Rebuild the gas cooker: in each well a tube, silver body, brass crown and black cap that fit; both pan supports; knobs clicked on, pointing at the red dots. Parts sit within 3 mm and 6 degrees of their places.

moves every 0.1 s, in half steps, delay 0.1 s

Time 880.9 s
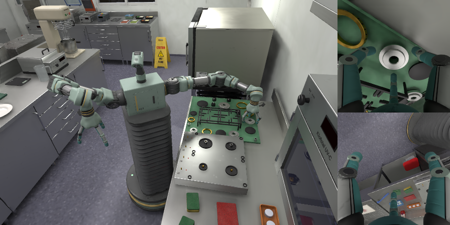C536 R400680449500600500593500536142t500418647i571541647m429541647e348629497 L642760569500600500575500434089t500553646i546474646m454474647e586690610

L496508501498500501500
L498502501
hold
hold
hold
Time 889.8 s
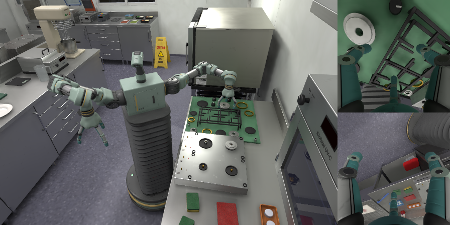C536 R400680449500600500593500536142t500418647i571541647m429541647e349629497 L602741600499600499575500434109t500563646i554469647m446469646e558687656

L513522626e440504549
L511530608
L509534587
L506536557
L502532533
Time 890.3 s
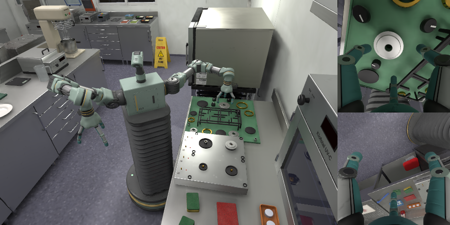C536 R400680449500600500593500536142t500418647i571541647m429541647e349629497 L604748622499600499575500434109t500563646i554469647m446469646e548689663

L500520513
hold
hold
hold
L499506504
L500518506
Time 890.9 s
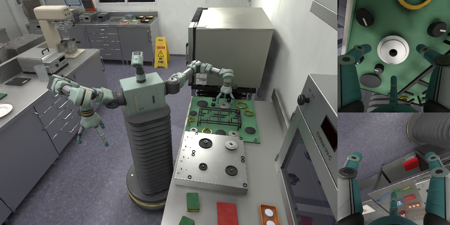C536 R400680449500600500593500536142t500418647i571541647m429541647e349629497 L605750623500600500575500434109t500563646i554469647m446469646e547690664

L502528506502500499500
L502534506
L501534502e503524497
L499532503
L498528501
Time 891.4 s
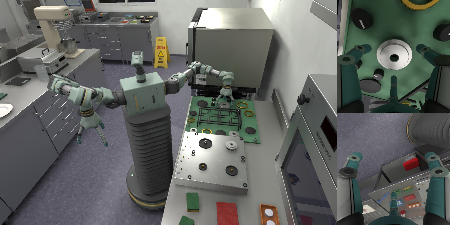C536 R400680449500600500593500536142t500418647i571541647m429541647e349629497 L605758624500600500575500434109t500563646i554469647m446469646e547693663

L496524501
L496518501
L496514501
hold
hold
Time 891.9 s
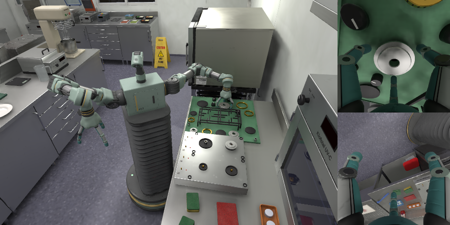C536 R400680449500600500593500536142t500418647i571541647m429541647e349629497 L605762624500600500575500434109t500563646i554469647m446469646e547696663

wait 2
Lt500491500i493504500m508504500
Lt500495501i495503501m506503501
Lt500482500i478513499m522513499
Lt500497500i496502500m504503500
Li497502499m499500499
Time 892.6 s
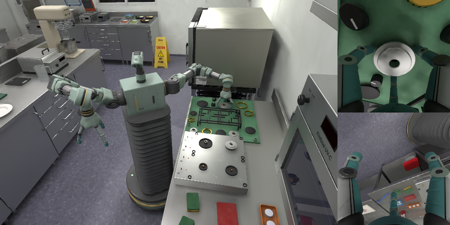C536 R400680449500600500593500536142t500418647i571541647m429541647e349629497 L605762624500600500575500434088t500554647i544475647m455474647e547696663

Lt500491499i484509497m518511497
Lt500474496i464521489m538522488
Lt500462490i453527478m550529477
L500486500t500467493i459523484m543525483
L498468501t500475496i467517490m535521489
L496444495t500483499i475512495m526517494
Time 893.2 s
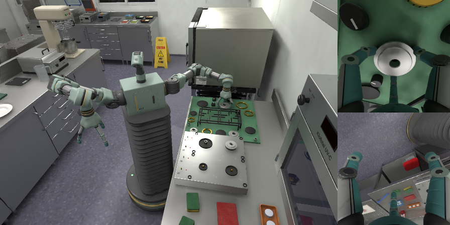C536 R400680449500600500593500536142t500418647i571541647m429541647e349629497 L605761624500600500575500434085t500553646i543477646m457474646e547695663

L489422485t500490500i483508498m518512497e501464502
L480408462t500493500i487505498m514510498e508464498
L467408435t500493500i488504499m513508499
L456418409t500490500i486506498m515510498
L447434393t500487499i483507497m518511497
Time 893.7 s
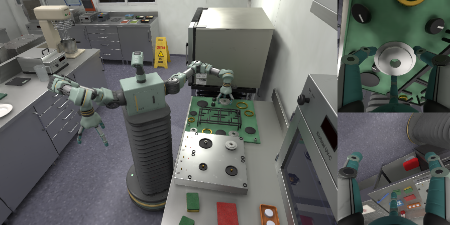C536 R400680449500600500593500536142t500418647i571541647m429541647e349629497 L602746617500600500575500434087t500555647i543476647m455475647e549688662

L444448384t500485499i481509497m521513496
L440460379e556504457
L439468377t500486499i482509497
L439472375t500487499i483509497m520512496
L439476377i484508497m519511496
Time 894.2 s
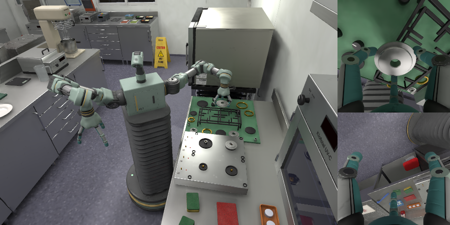C536 R400680449500600500593500536142t500418647i571541647m429541647e349629497 L589737590500600501575500434087t500555647i543476647m455476647e561687653

L437478375
L437482375t500488499i485508498m518511497
L436484373
L439484375t500489499i486507498m517511497
L439486375
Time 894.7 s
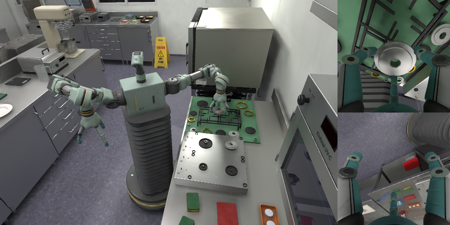C536 R400680449500600500593500536142t500418647i571541647m429541647e349629497 L578734566500600501575501434087t500555647i543476647m455476647e577688632

L439488375
L436490373
L436490373
Re503500497 L436490373e531490343
L437492375i487507498m516511498
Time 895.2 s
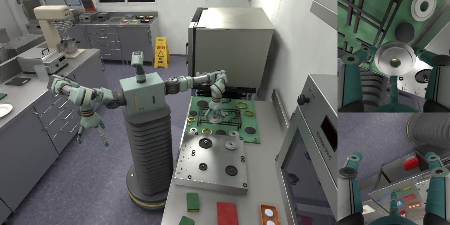C536 R400680449500600500593500536142t500418647i571541647m429541647e348629497 L566733540500600501575501434087t500555647i543476647m455476647e587687602

L439494375
L439496377
L441500380
L447502393
L454506410
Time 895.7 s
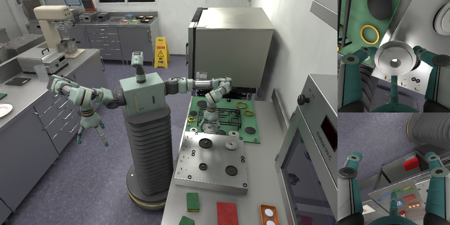C536 R400680449500600500593500536142t500418647i571541647m429541647e348629498 L554733514500600501575501434087t500555647i543477647m455476647e587686572

L465510431
L475516455
L486514475
hold
hold
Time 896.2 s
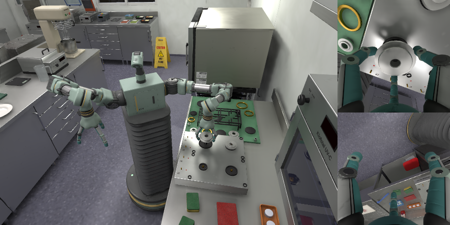C536 R399680449500600500593500536142t500418647i571541647m429541647e348629498 L548736501500600501575501434087t500555647i543477647m455476647e585687560

hold
hold
hold
L499508504
L497520505
L498532507
